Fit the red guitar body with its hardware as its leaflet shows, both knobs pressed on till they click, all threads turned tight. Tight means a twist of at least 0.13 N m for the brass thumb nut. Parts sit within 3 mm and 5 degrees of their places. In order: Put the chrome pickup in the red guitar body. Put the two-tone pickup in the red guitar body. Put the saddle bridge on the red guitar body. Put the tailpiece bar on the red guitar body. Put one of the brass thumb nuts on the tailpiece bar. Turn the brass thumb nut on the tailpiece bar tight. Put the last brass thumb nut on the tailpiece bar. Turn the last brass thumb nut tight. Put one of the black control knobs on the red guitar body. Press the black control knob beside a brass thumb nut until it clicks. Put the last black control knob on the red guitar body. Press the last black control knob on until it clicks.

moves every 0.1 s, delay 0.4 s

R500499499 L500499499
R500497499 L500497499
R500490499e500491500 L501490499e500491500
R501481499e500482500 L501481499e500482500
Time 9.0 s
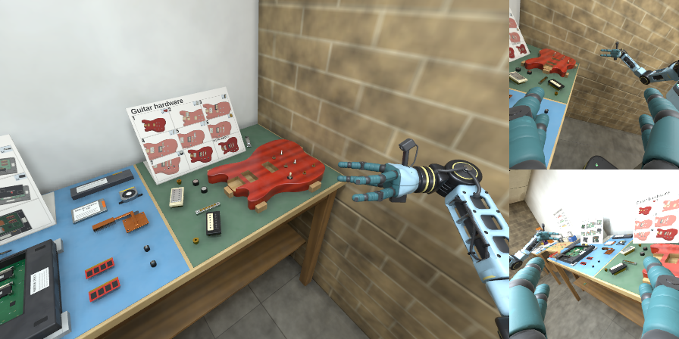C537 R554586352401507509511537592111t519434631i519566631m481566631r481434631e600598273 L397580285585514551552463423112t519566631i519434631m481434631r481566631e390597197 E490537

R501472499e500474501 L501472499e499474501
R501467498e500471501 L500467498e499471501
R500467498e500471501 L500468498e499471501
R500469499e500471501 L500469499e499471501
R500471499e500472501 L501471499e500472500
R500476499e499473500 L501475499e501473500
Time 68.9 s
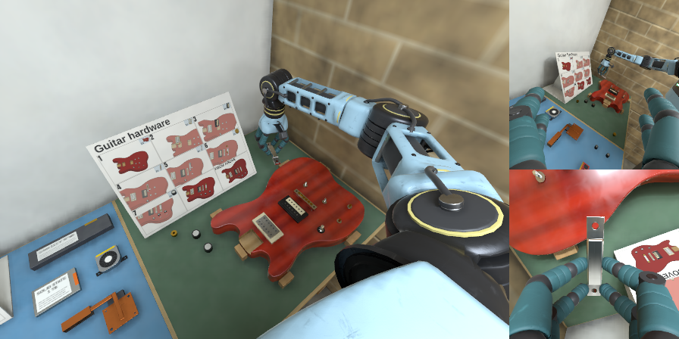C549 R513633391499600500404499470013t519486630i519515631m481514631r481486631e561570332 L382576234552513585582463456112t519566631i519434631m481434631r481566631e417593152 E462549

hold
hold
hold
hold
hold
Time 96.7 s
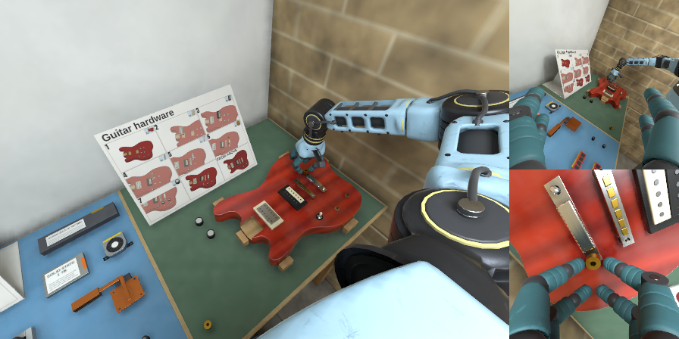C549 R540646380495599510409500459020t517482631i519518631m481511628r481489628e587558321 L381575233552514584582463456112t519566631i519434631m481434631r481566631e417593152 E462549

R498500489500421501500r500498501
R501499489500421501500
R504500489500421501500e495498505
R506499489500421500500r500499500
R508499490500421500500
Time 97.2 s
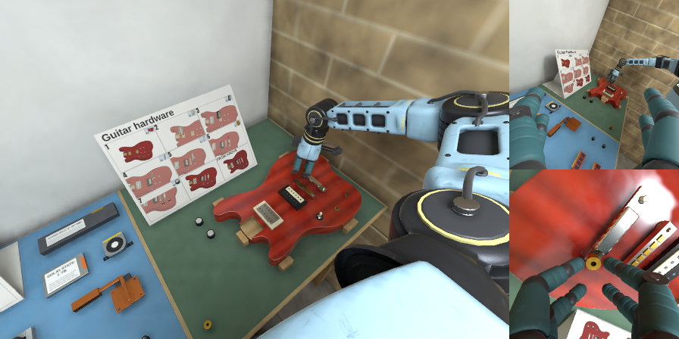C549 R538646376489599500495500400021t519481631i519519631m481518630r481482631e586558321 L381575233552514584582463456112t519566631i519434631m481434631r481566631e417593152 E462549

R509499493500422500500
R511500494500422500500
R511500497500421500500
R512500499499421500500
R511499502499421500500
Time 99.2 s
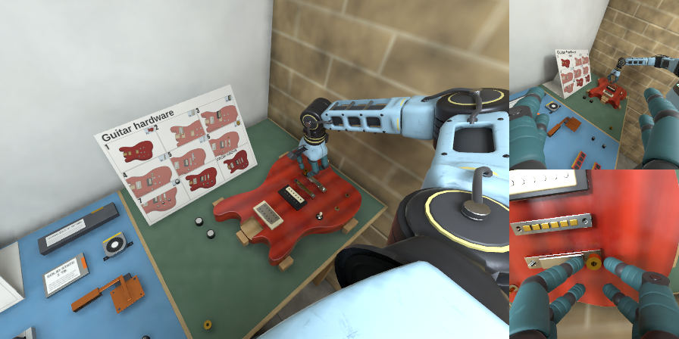C549 R546646378511599506447500585022t519481631i519519631m481519630r481481631e585558323 L381575233552514584582463456112t519566631i519434631m481434631r481566631e417593152 E462549

hold
R500500499
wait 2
Rt500504500i500496500m500496500r500505500
R501500499500504500500
R502500496500524500500t500504500r500505500
R503500493500547500500t500504500i500496500m500497500r500504500
R502499490500566500500t500502500r500503499
R501499488500575500500t500504498i500493497m500494498r500507497
R499500488500578500500t500507497i500488495m500490496r500511495
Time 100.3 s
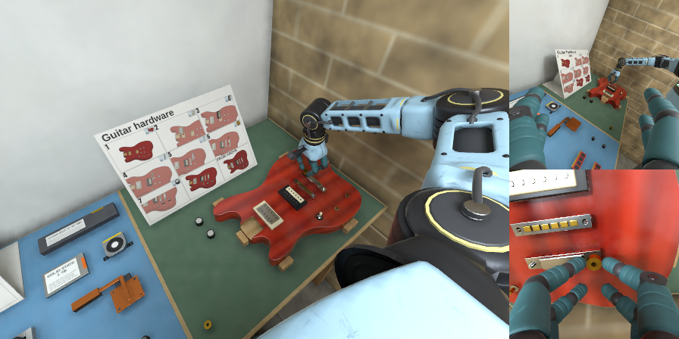C549 R546646378511599506453500588015t519484631i519516631m481515630r481485631e585558323 L381575233552514584582463456112t519566631i519434631m481434631r481566631e417593152 E462549

R497500489500578500500i500488495m500490496
R494499490500578500500t500508497i500487495m500492497r500508497
R492499491500578500500m500495498
R491499493500579499500
R490499495500579500500
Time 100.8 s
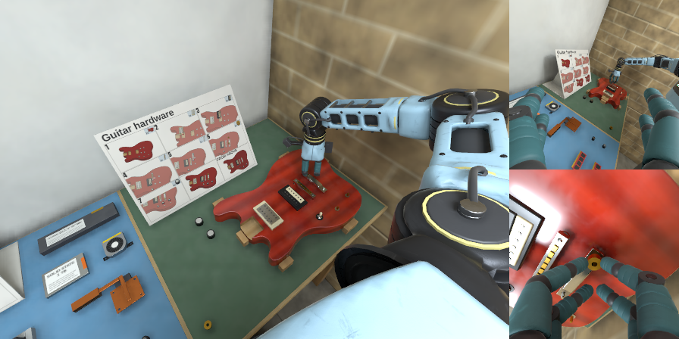C549 R546646374510599494547500588012t519486630i519515630m481508628r481494628e584558323 L381575233552514584582463456112t519566631i519434631m481434631r481566631e417593152 E462549

R489499497500579500500
R489499500500578500500
R490499502500578500500e502496500
R491499504500578500500
R492499506500579500500
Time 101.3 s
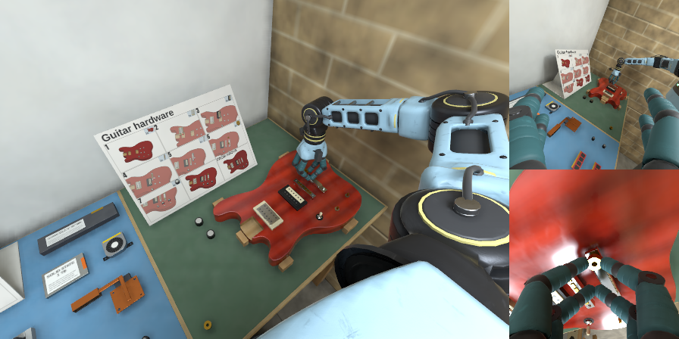C549 R542646371500599488600500500012t519486630i519515630m481507628r481495628e584559323 L382575233552514584582463456112t519566631i519434631m481434631r481566631e417593152 E462549

R494499507500579500500
R496499509500579500500
R498499509500578500500
R500499509500578500500
R503499509501579500500
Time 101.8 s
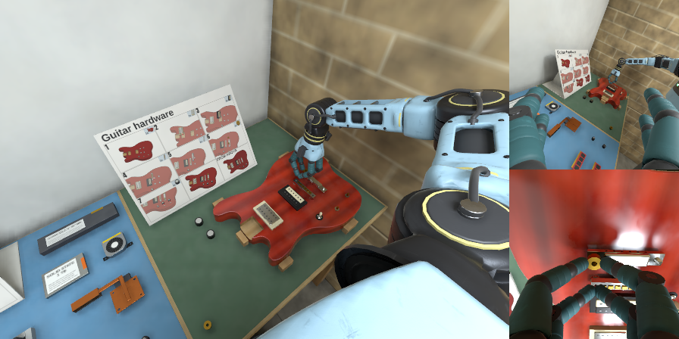C549 R538646374490599494547500411012t519486630i519514630m481507628r481495628e586558322 L381575233552514584582463456112t519566631i519434631m481434631r481566631e417593152 E462549

R505499508501579500500
R507499507501579500500
R509498505500579500500
R510499504500579500500
R511499501500579500500
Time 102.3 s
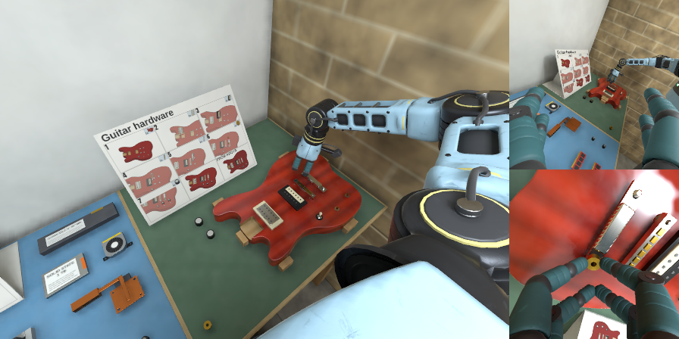C549 R538646378490599507444500417012t519486630i519514630m481507628r481495628e587558321 L381575233552514584582463456112t519566631i519434631m481434631r481566631e416593152 E462549

R510499500501575500500
R508498498501554500500
R504499498500531500500
hold
R500499497
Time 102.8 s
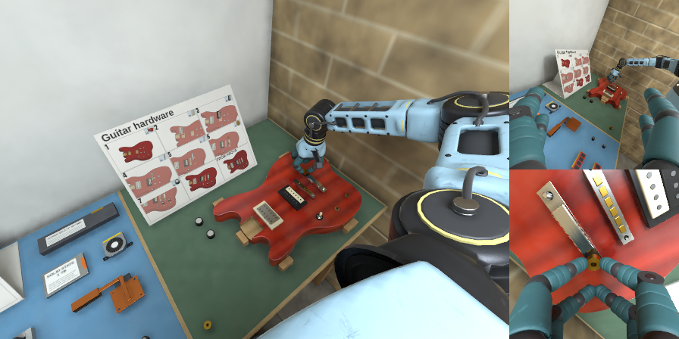C549 R543646380501599512401500511012t518485630i519514630m481507628r481495628e587558321 L381575233552514584582463456112t519566631i519434631m481434631r481566631e417593152 E462549

R499499497500501500500
hold
hold
hold
R500499498500500500500
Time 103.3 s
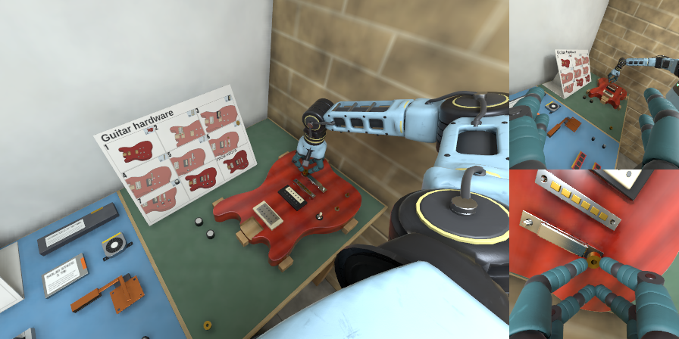C549 R544646380505599511407500537012t517485631i519514630m481507628r481495628e586558321 L381575233552514584582463456112t519566631i519434631m481434631r481566631e416593152 E462549

hold
hold
hold
R500499499500500500500
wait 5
Rm500496498r500504498
Rm500497498r500503498
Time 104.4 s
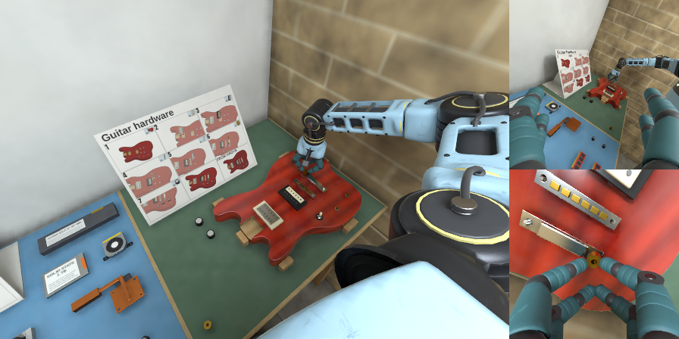C549 R544646381505599512407501537012t518485631i519514630m481507628r481495628e586558321 L381575233552514584582463456112t519566631i519434631m481434631r481566631e417593152 E462549

Rt501507498i500491497m500497499
R500499498t500503500i500496499m500499500r500500499
R499499497499497501500t500499500i500501500m500502500r500498500
R496499497499478501500t500497500i500503500m500504500r500496501
R493499498499455501500t500496500i500503500
R491499498500435501500
R490499498500426501500t500499500m500504501r500494501
R491500496500423500500t501500500i500501500m500505502r500493502
R491500494500422500500t501500500i500501500m500506502r500492502
R492500492501421500500i500501500m500505502
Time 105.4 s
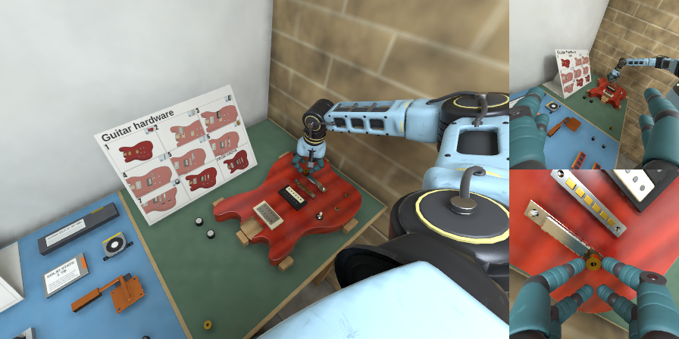C549 R542646380500599512400500500019t517482631i519517631m481511628r481491628e587558321 L381575233552514584582463456112t519566631i519434631m481434631r481566631e417593152 E462549

R494499490501421501500i500501500r500496501
R497499489500421501500m500502501
R499499489500421500500
R501499488500421500500m500501500
R503500489500421500500m500501500
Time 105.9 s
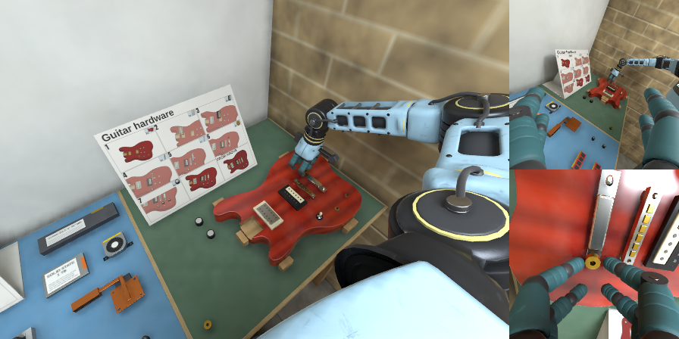C549 R538646378490599506452500412021t518481631i519518631m481517630r481483630e587559321 L381575233552514584582463456112t519566631i519434631m481434631r481566631e417593152 E462549

R505500489500421501500e495498505
R507500491500421501500e495500503
R510499493500422501500e496499503
R511500495500422500500e495501504
R512499497500422500500
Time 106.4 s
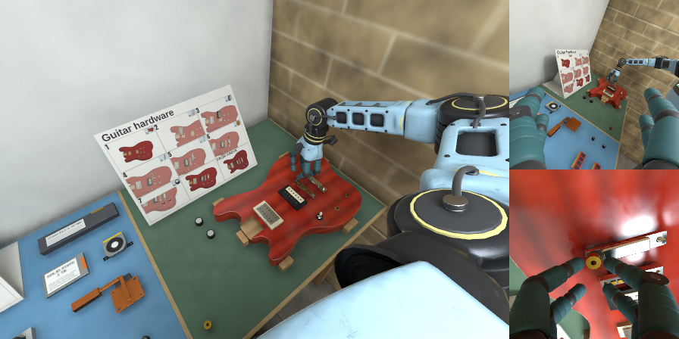C549 R538646373490599493556500417021t518481631i519519631m481519631r481482631e586559322 L381575233552514584582463456112t519566631i519434631m481434631r481566631e417593152 E462549

R512499499500421500500
R511499501500421500500
R510500504500421500500
R509500506500422500500
R507500508500422500500
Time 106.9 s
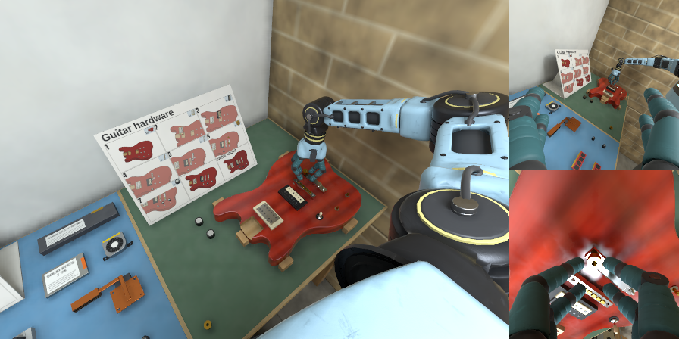C549 R543645371501599488599500510021t518481631i519518631m481519631r481482631e584559323 L381575233552514584582463456112t519566631i519434631m481434631r481566631e417592152 E462549

R505499509500422500500
R503499510500421500500
R501499510500421500500
R499500509500424500500
R499500507500444500500
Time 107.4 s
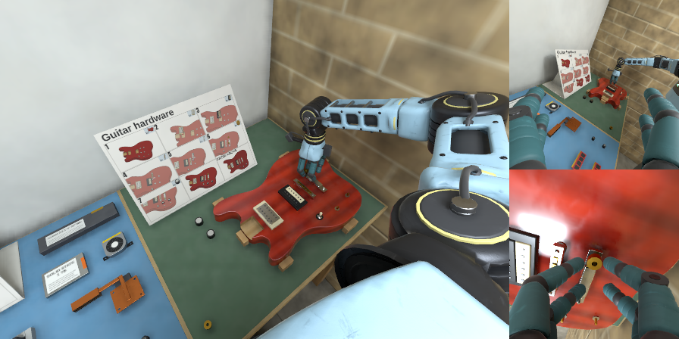C549 R546646374511599495537500593021t518481631i519518631m481519631r481482631e584559323 L381575233552514584582463456112t519566631i519434631m481434631r481566631e417592152 E462549

R500499503500467500500
R500500501
Rt500499500
hold
hold
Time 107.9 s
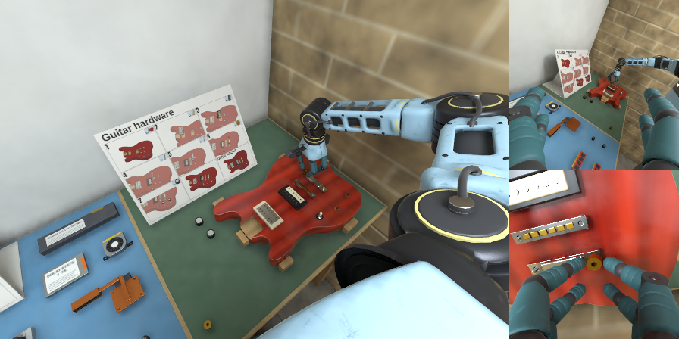C549 R546646378511599506450500587021t518481631i519518631m481519631r481482631e586559322 L381575233552514584582463456112t519566631i519434631m481434631r481566631e417593152 E462549

R501499499t500505500i500496500m500495500r500504500
R502499499501504500500t500504500
R503500496501524500500t500505500i500496500
R503500493501548500500t501500500i500499500m500499500r500500501
R502500490500567500500t500503498i500495498m500496498r500504498e495499504
R501500489500575500500t500506497i500490496m500491496r500509496
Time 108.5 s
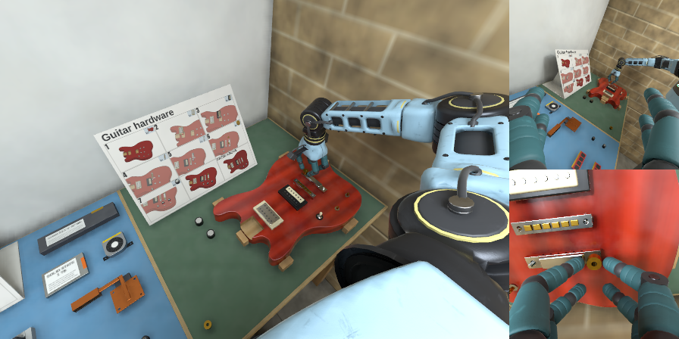C549 R546645378510599506447500585016t518484631i519516631m481516631r481484631e586559322 L381575233552514584582463456112t519566631i519434631m481434631r481566631e417592152 E462549

R499499489500578500500t500508497i500488495m500489495r500512495
R497499489500578500500r500509497
R495499490500579500500i500489496m500495498
R493500491500579500500
R491500493500579500500
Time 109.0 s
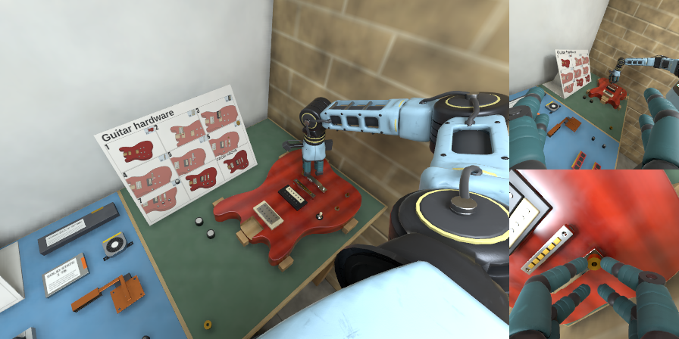C549 R547646375512599497526500597013t519486630i519515630m481508628r481492628e585559323 L381576233552514584582463456112t519566631i519434631m481434631r481566631e417593152 E462549

R490499495500579500500
R490499498500579500500
R490499500500579500500
R490500502500578501500
R491499504500578501500
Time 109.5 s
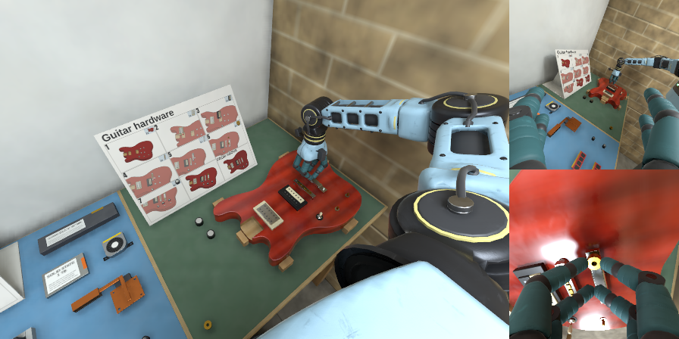C549 R543646372503599488598500521012t519486630i519515630m481507627r481493628e584560323 L382576233552514584582463456112t519566631i519434631m481434631r481566631e417593152 E462549

R493499506500579501500
R494499508500579500500
R496500509500579500500
R498500510500579500500
R501500510500579501500e503496499
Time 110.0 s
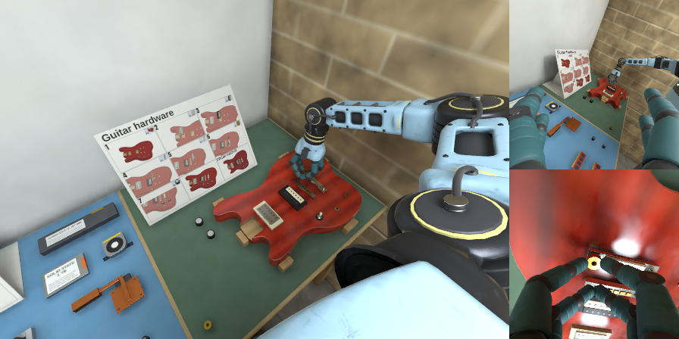C549 R539646373491599492565500424012t519486630i519514630m481507627r481493628e586559321 L381575233552514584582463456112t519566631i519434631m481434631r481566631e417593152 E462549

R504500510500579501500i500492497m500498499r500502499e502496499
R506501509500579501500t500504499i501495499m500500501r500499501e501496500
R509502507500579500500
R510502506500579500500
R511502504500579500500t500503500i500496499m500498500r500501500
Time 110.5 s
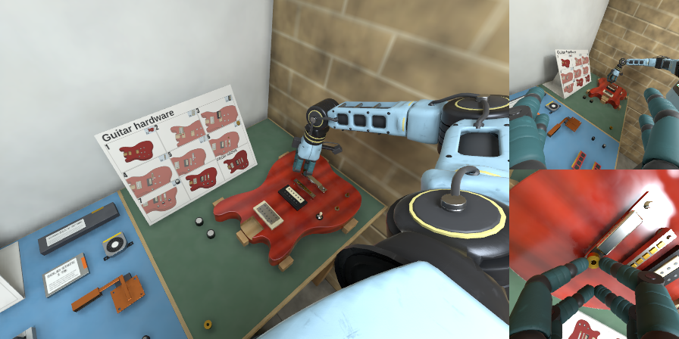C549 R538645378489599505462500407009t518487630i519512629m481507627r481493628e587558321 L381576233552514584582463456112t519566631i519434631m481434631r481566631e417593152 E462549

R512503502500579501500t501504499i500494498m500497498r500503498
R512503500501575500500t501505499i500494498m500495498r500505498
R509504499501555500500t501505499i500493498m500494498r500506498
Rm500494498r500506498
R503504499500512500500
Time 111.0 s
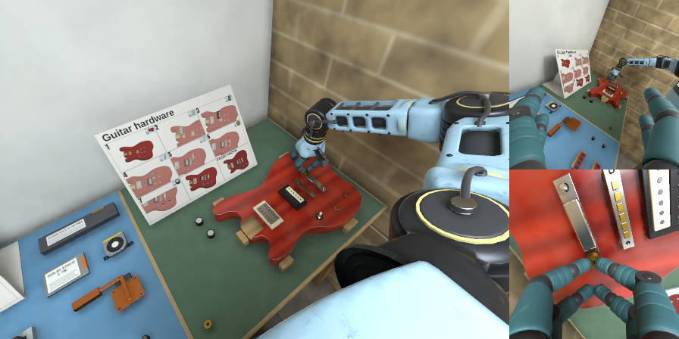C549 R542645381499599512400500491002t518490629i519508628m481507628r481492629e587558321 L381576234552514584582463456112t519566631i519434631m481434631r481566631e417593153 E462549

Rt501503499i500494498m500496498r500504498
R501505499500501500500t501502499i500496498m500498499r500502499
Rt501501500i500498499m500501500r500500499
Rt501500500i500499500r500499500
R501504499t501501501i500498500m500499500r500501500
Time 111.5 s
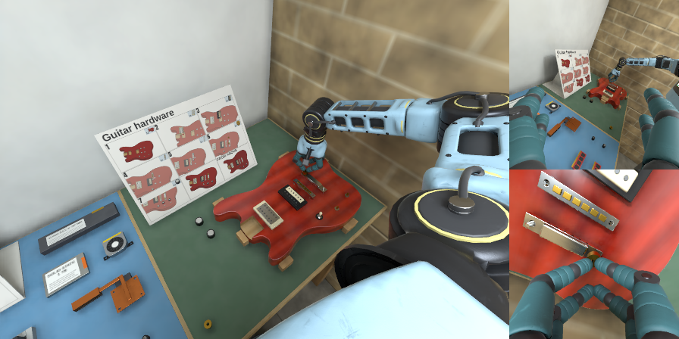C549 R544645381505599512408500538001t518491629i519508629m481506628r481493629e587558322 L381576234552514584582463456112t519566631i519434631m481434631r481566631e417593153 E462549

R499504500500488500500t501500500i500499500m500499500r500500501
R496504500500467500500t501496501i500504501m500505501r500496501
R493504500500448500500t501492502i500509502m500510502r500491502
R492504499500435500500t500490502i500511502m500512502r500489502
R492504498501430500500t500489502i500510502
R493504497501428500500t500489503i500505501
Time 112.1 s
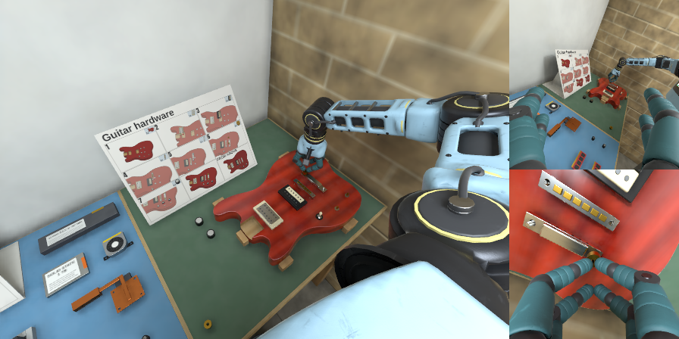C549 R543645381503599512404500528001t518490629i519508629m481507629r481492629e587558321 L381576234552514584582463456112t519566631i519434631m481434631r481566631e416593153 E462549

R493503496501428500500t500492502r500498500
R494500493501428500500t500499501
R495500492501440500500t500502500
R497501494500461500500
R499502497
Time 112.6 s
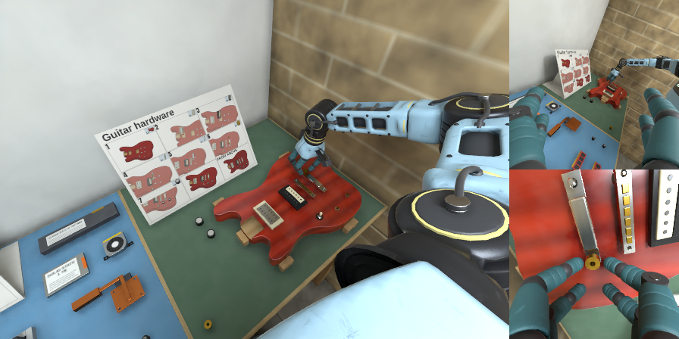C549 R539646379493599510420500440024t519478631i519519631m481519631r481481631e587559320 L381575233552514584582463456112t519566631i519434631m481434631r481566631e416592152 E462549

R500502499
hold
hold
hold
Rt500506500i500495500m500495500r500505500
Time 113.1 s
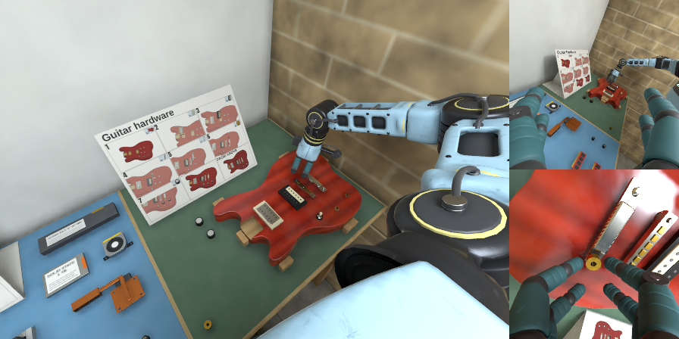C549 R538647378489599505462500408023t519480631i519519631m481519631r481481631e587559321 L381575233552514584582463456112t519566631i519434631m481434631r481566631e417593152 E462549

hold
Rt500506500i500495500r500505500
Rt500501499i500495500m500495500r500505500
Ri500500499m500495500r500505500
Rt500503499i500498499m500499500r500501500
Rt500515494i500480491m500484492r500517492
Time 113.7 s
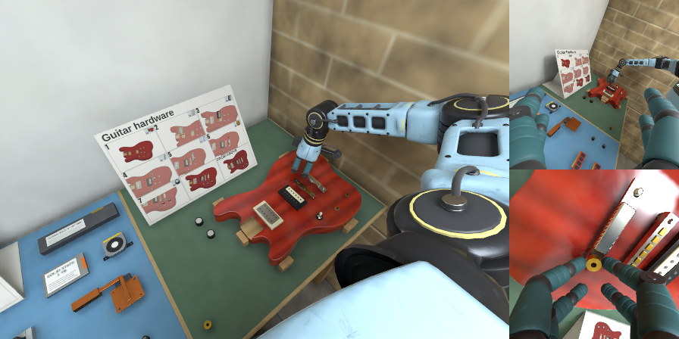C549 R538647378489599505462500408015t519484632i519516631m481515631r481485631e587559321 L381575233552514584582463456112t519566631i519434631m481434631r481566631e417593152 E462549

Rt500526487i500464479m500469479r500531479
Rt500532480i500456466m500461468r500539468
Rt500531481i500457467m500467473r500533472
Rt500530482r500532473
Rr500533472
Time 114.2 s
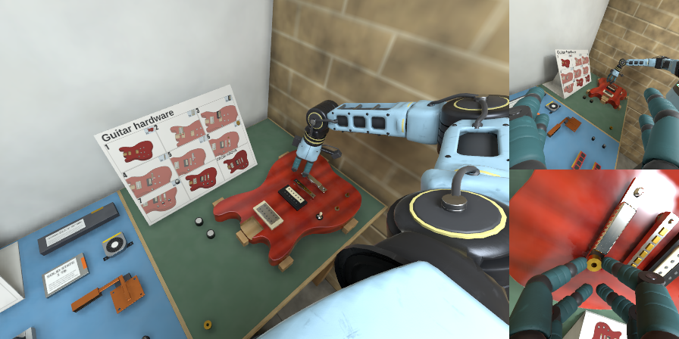C549 R538647378489599504462500408012t519486631i519514631m481506628r481495628e587559321 L381575233552514584582463456112t519566631i519434631m481434631r481566631e417593152 E462549

Rt499530482i500457466m500467473
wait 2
R500499500501508500500
R501499501501516500500
R501498502501522500500
R502498502500524500500
R502498502500524500500
R502499502500523500500
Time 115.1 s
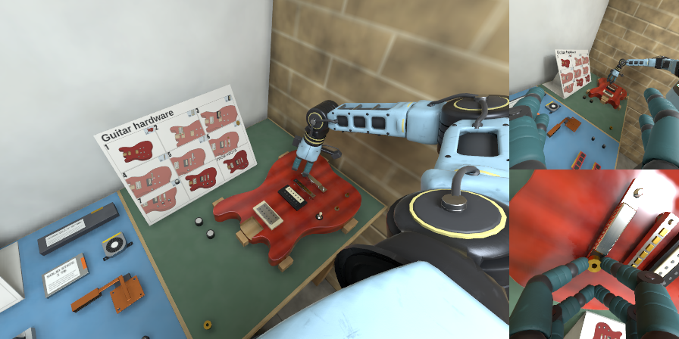C549 R538647378489599505458500409010t519487630i519514631m481505627r481496628e587559321 L381575233552514584582463456112t519566631i519434631m481434631r481566631e416593152 E462549

R502498501500517500500
hold
hold
Rt502529483i500458467m500468474r500532473
hold
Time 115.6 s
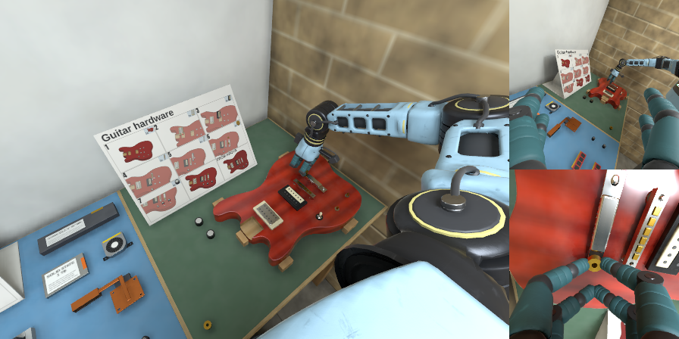C549 R539647379491599509432500427009t517488630i519513630m481505627r481496628e587559320 L381575233552514584582463456112t519566631i519434631m481434631r481566631e416593152 E462549

hold
hold
hold
hold
hold
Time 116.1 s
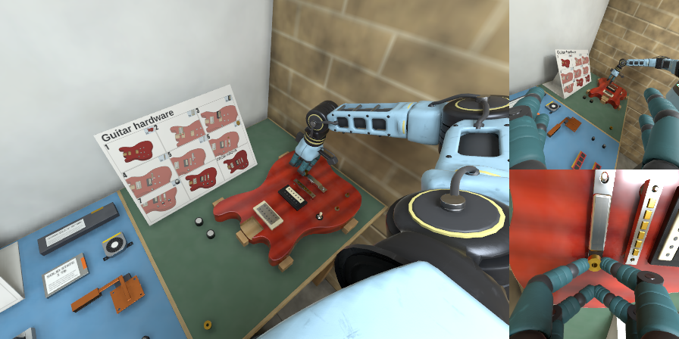C549 R539647379491599509428500431009t518488630i519514630m481505627r481496628e587559320 L381575233552514584582463456112t519566631i519434631m481434631r481566631e417593152 E462549

R501497499500506500500
R501497499500512499500
R502497500500516499500t500528484i500458468m500468475r500532474
R502497500500517499500
R501497500500512500500
R501497499
R500497499500503500500
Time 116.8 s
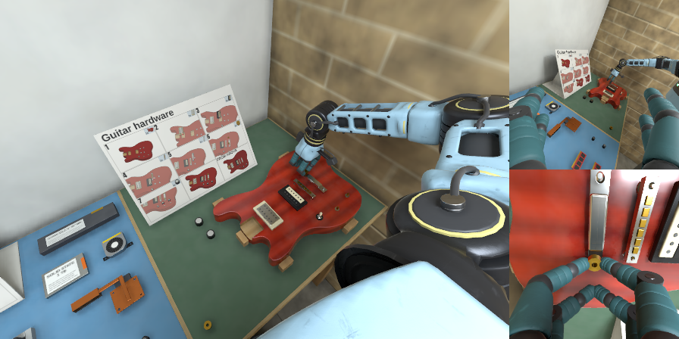C549 R539647379493599510422500438009t518488630i519514630m481505627r481496628e587559320 L381575233552514584582463456112t519566631i519434631m481434631r481566631e416593152 E462549

hold
hold
Rt501528484i499459469m500469476r500531475
R501497499500505500500
R502497500500513500500
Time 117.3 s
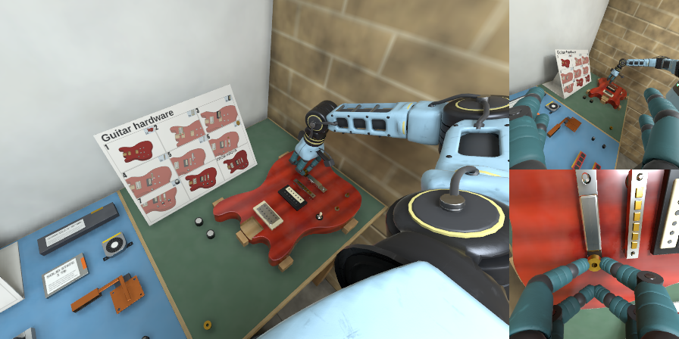C549 R540647379494599510416500446009t518488630i519513630m481505627r481496628e587559320 L381575233552514584582463456112t519566631i519434631m481434631r481566631e417593152 E462549

R502497500500517500500
hold
hold
hold
hold
hold
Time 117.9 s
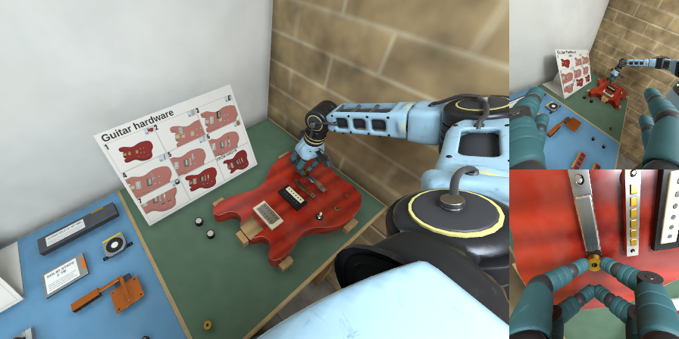C549 R540647380495599511410500457009t518488630i519513630m481505627r481496628e587559320 L381575233552514584582463456112t519566631i519434631m481434631r481566631e417593152 E462549

R501497499500508500500
R501497499500514500500
R501497499500514500500t501527484i499459469
R501497499i499459469
Ri499459469
Ri498459469
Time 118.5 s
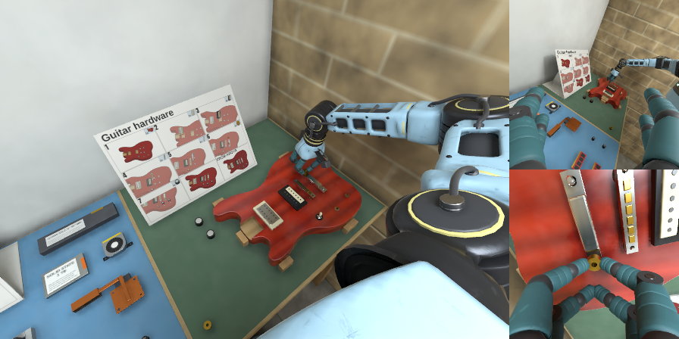C549 R540647380495599511407500463009t518488630i519513630m481505627r481496628e587559320 L381575233552514584582463456112t519566631i519434631m481434631r481566631e416593152 E462549

Rt502528484i498459469
Ri498459469
R500497499500504500500i498459469
R501497499500509500500i498459469
R501497499500511499500i498459469
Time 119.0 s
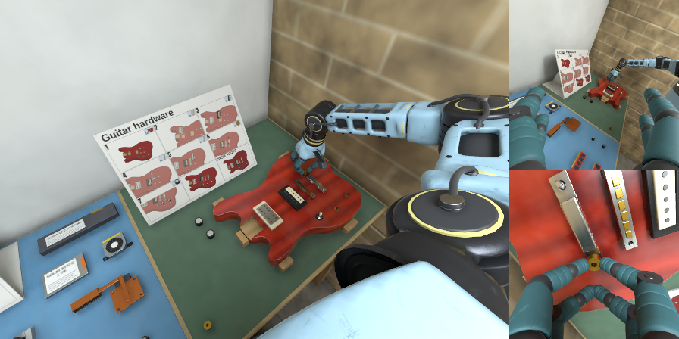C549 R541647380496599512404500472009t517487630i519513630m481505627r481496628e587559320 L381575233552514584582463456112t519566631i519434631m481434631r481566631e416593152 E462549

R501497499500509499500i498459469
Rt501527484i498459469
Ri498459469m500470476
Ri498459469
Ri498459469
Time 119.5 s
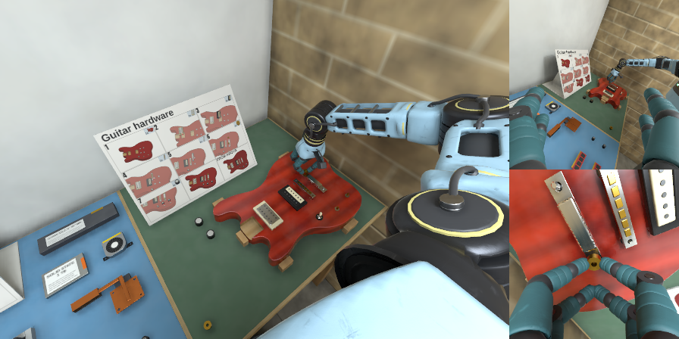C549 R541647380498599512402500479009t518487630i519513630m481505627r481496628e587559320 L381575233552514584582463456112t519566631i519434631m481434631r481566631e416593152 E462549

Rt501522489i498467479m500476483r500524483
Rt500508497i499487495m500491495r500509495
Rt500499500i500501500m500501500r500499500
Rt500497500i500503500m500503500r500497500
Rt500496500i500504500m500504500r500496500
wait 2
Rt501499500m500505502r500494502
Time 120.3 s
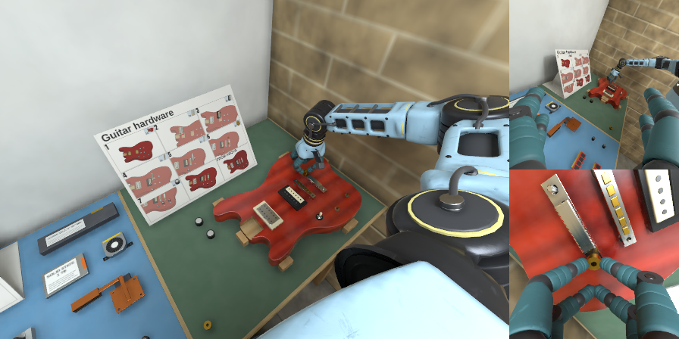C549 R541646380498599512402501482013t517485631i519515631m481507628r481494628e587559320 L381575233552514584582463456112t519566631i519434631m481434631r481566631e417593152 E462549

Rm500507502r500493502
Ri500501500m500507502r500492502
Rm500506502r500494502
Rt500499500
hold
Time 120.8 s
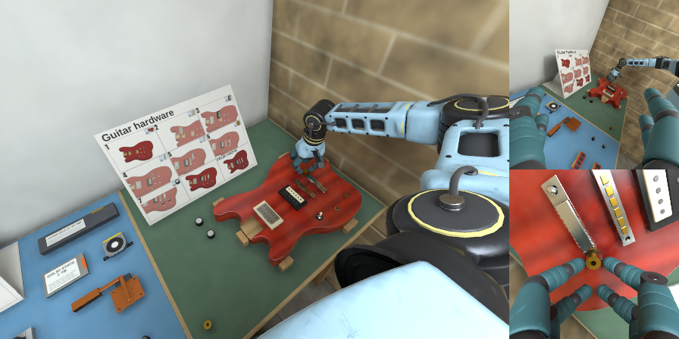C549 R541646380499599512402501482020t518482631i519518631m481513629r481487629e587559321 L381576233552514584582463456112t519566631i519434631m481434631r481566631e417593152 E462549

hold
Rr500499500
Rm500501500
R501500499
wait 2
R497492495500498500500t500496500i500504500m500504500r500496500
R493485487501495500500
R483484471504489499500
R474488455508482498500
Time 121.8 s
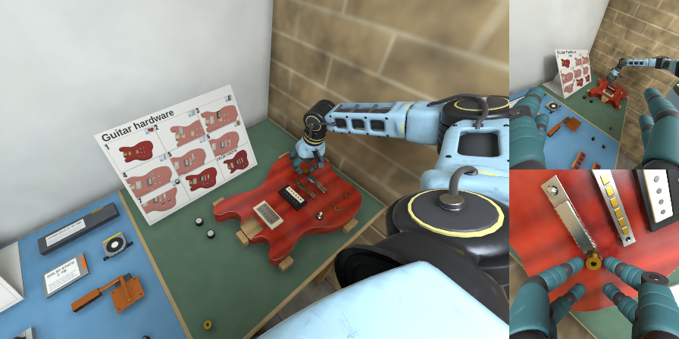C549 R541646380499599512402501482022t518481631i519519631m481519631r481481631e587559321 L381575233552514584582463456112t519566631i519434631m481434631r481566631e417593152 E462549

R467493443513476498500
R463495438518471498500
R462496437520468498500
R459496440520465498500
R453496447516462498500
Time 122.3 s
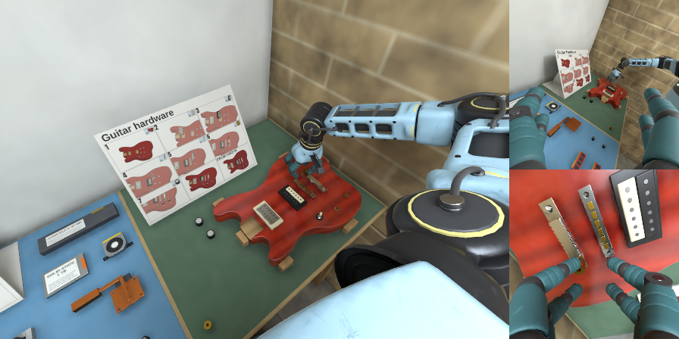C549 R534642369498598519406505466029t518477631i519523631m481523631r481477631e591556317 L381575233552514584582463456112t519566631i519434631m481434631r481566631e417593152 E462549

R446495455512459496500
R439495465508457495500
R433496472505457494500e466523526
R430497473503459494500
R431497470502461495500
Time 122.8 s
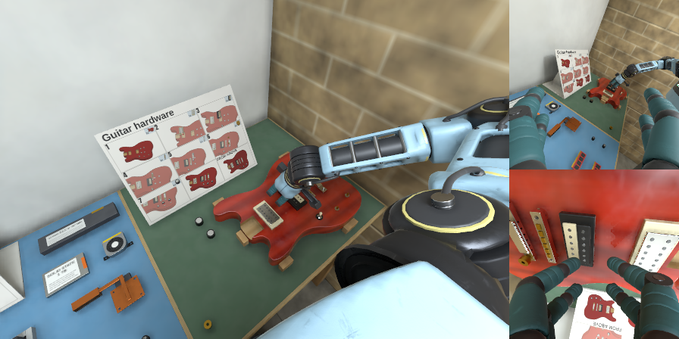C549 R517640348487591540433521429030t518477631i519523631m481523631r481477631e592557316 L381575234552514584582463456112t519566631i519434631m481434631r481566631e416593153 E462549

R437497458502463496500
R445498448502464497500
R451498439502466497500e454518516
R456499435500467497500
R463498433498468495500
